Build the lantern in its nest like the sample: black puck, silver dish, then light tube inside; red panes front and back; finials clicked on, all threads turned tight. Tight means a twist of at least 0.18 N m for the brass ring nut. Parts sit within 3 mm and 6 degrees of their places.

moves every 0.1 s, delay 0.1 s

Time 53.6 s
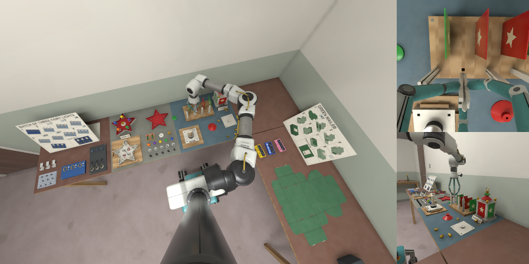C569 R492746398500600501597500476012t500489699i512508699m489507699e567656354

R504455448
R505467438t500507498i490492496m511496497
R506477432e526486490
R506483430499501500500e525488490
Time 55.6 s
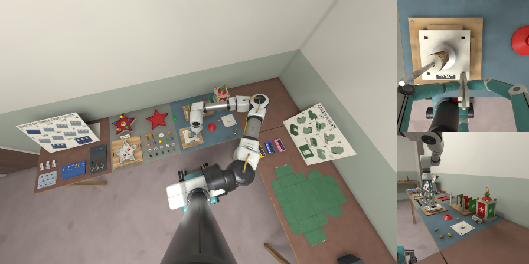C569 R497752343500600501597500475012t500488699i512507699m490507698e582656350

R500503498
R501505498500499500500
R500505499
R500505499
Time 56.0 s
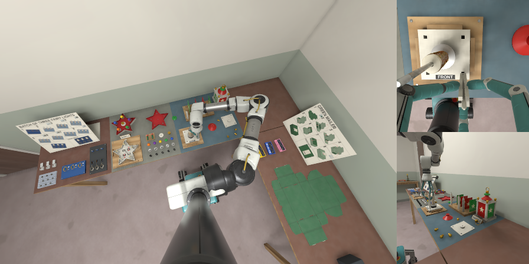C569 R497753343500600500597500476012t500488699i512507699m490507698e582656350

R499505499m505496498
R499505498
R499505498500500499500
R499505498
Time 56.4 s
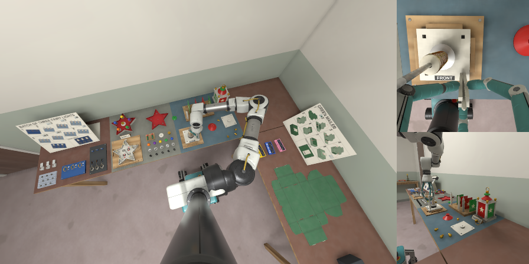C569 R497756343500600500597500476012t500488699i512507699m490506698e582657350

R498505499
R498505499501500498500
R498504499
hold
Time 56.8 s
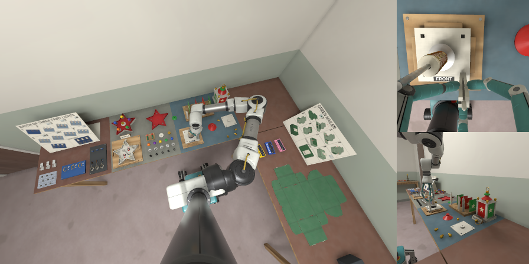C569 R497758343501600501597499476012t500488699i512507699m490506698e580658350

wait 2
Rt500505499i492494497m504498499
Rt500502499i497498499m501499499
Rt500499500i501500500m499500500
Rt500499500i501501500m499501500
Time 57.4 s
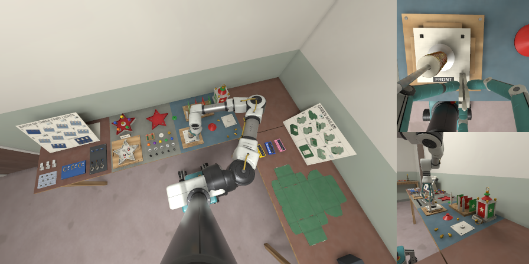C569 R497758343502600501597498476013t500488699i512507699m489507699e579659351

Rt500498500i502501500m499501500
Rt500497500i502501500m498501500
Rt500497500i502501500m498501500
Rt500497500m497501500
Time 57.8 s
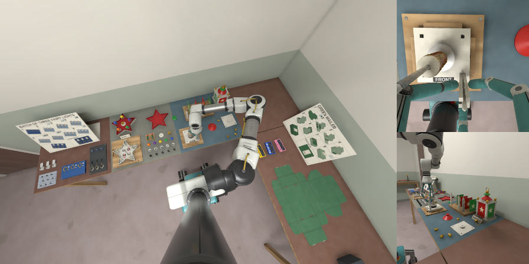C569 R497758343502600501597498476019t500484699i515509699m487508699e579659351

Rt500498500
Rt500498500
Rm499501500
Rm499501500
Rm499501501
hold
Ri501500500
R499493499
R499481499
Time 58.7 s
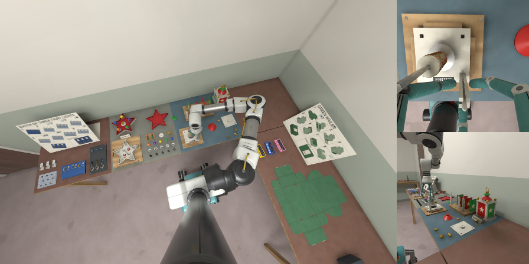C569 R497758343502600501597498476025t500481699i516509699m484510700e579659351

R499464499e508481498
R499447499e510473497
R498435502
R496429507
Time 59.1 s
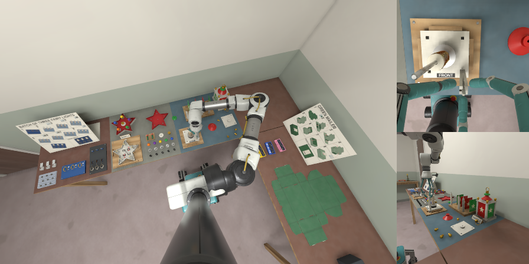C569 R497745343502600501597499476025t500481699i517509699m484510700e580653350

R491433519499500500500e503467497
R485442534e494473500
R478460548499499500500
R473481558
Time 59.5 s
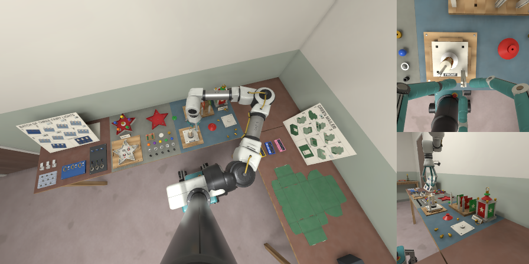C569 R493724352501600501597499476025t500481699i517509699m484510700e581642350

R471499564500499501500
R471512566500499501500
R472519565
R472524564501499501500
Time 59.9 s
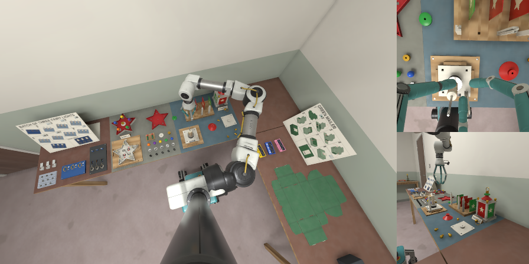C569 R484724373501600499597499477025t500481699i517509699m484510700e571643353

R474531558e463518508
R478540549501499501500
R485544534
R491541519
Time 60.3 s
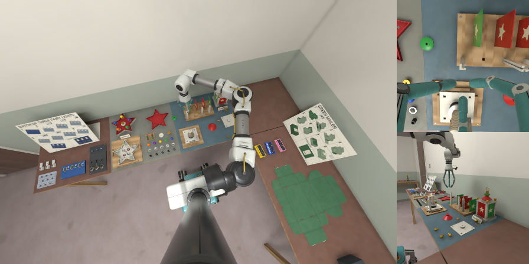C569 R476734392500600498598499478025t500481699i517509699m484510700e557648356

R497530507
R499517501
hold
hold
